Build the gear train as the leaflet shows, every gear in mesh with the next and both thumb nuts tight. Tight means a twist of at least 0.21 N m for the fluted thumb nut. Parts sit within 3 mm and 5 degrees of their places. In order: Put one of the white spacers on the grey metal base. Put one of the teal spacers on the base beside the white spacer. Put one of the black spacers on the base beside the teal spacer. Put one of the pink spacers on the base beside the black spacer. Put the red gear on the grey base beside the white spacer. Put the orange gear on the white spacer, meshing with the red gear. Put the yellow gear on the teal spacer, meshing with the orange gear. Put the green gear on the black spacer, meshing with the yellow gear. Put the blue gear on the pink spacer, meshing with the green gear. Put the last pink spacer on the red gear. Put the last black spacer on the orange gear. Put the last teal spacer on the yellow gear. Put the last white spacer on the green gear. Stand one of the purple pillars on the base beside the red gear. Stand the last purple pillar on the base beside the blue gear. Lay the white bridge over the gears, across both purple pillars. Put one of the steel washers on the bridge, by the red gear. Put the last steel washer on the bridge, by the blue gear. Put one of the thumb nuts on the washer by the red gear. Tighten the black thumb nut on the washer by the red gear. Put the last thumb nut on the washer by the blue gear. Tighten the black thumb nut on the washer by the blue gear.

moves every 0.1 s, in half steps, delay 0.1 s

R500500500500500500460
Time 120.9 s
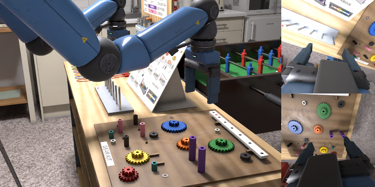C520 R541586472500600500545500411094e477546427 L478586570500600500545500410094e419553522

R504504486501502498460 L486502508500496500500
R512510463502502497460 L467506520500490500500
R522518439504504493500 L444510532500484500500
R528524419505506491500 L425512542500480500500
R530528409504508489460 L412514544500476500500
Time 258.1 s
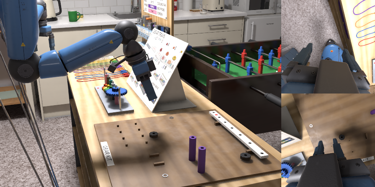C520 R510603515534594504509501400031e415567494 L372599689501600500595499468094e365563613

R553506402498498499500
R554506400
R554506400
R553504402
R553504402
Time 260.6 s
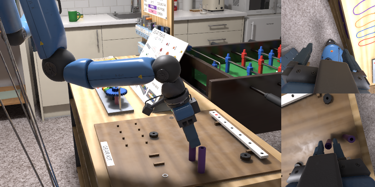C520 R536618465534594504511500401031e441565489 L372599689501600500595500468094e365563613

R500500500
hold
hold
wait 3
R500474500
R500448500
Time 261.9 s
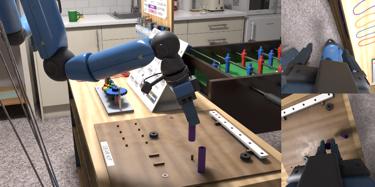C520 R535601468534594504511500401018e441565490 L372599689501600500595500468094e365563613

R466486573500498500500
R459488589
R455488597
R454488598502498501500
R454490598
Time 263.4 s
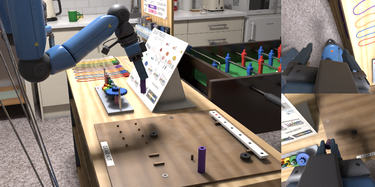C520 R500591545534594505515499401018e423567496 L373599689500600500595500468094e365563613

R454492601
R454490601
R454492601502498501500
R454496601
R456496600502498501500
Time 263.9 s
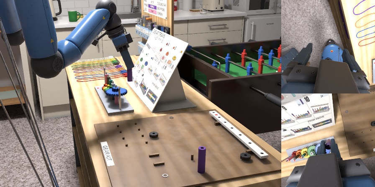C520 R487589572534594506517500401018e430566508 L373599689500600500595500468094e365563613

R454496601
R454496601500498500500
R456496600500496500500
R454496601
R454496601502498501500
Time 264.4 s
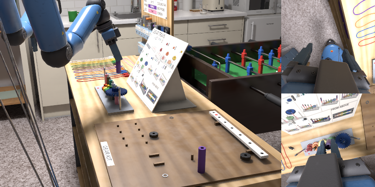C520 R476588597534594506518499402018e432563523 L373599689500600500595500468094e365563613

R456496600
R456496600502498501500
R455498597
R456498593502498501500
R465500574
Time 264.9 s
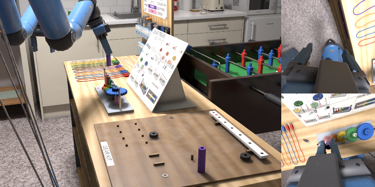C520 R462588627534594506519499402018e430550548 L373599689500600500595500468094e365563613

R477500553502498501500
R489500527
hold
hold
hold
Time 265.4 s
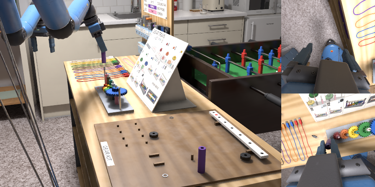C520 R457588636533594507520500402018e429546554 L372599689501600500595499468094e365563613

hold
R502514501
R503526500
R503528500
R500526500
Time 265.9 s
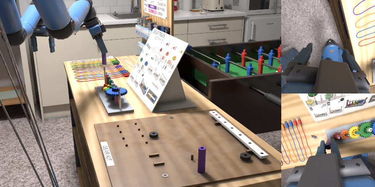C520 R458591636533594507520500402018e429546553 L372599689501600500595499468094e365563613

R498536499
R501554498
R502560501
R500566500
R500562500
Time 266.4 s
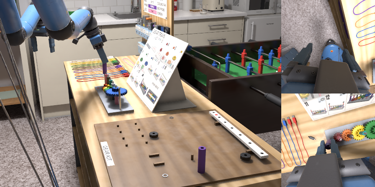C520 R458603636533594507520500402018e429547553 L372599689501600500595500468094e365563613

R500556500
R501542498
R501528498
R501514498
hold
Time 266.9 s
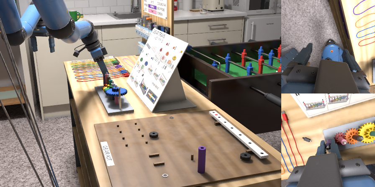C520 R458616636533594507520500402018e429546554 L372599689501600500595499468094e365563613

hold
R502500501500500500514
R502500501500500500510
hold
hold
R500500500
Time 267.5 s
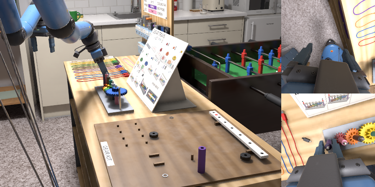C520 R458617636533594507520500402028e429545554 L373599689501600500595499468094e365563613

hold
R498484499
R498460499
R501442498
R503434492
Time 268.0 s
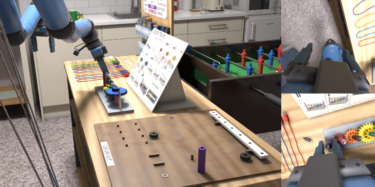C520 R458613636533594507521500402028e429546553 L373599689501600500595499468094e365563613

R507444485
R511464473
R521480453
R532490429
R540498409498498499500
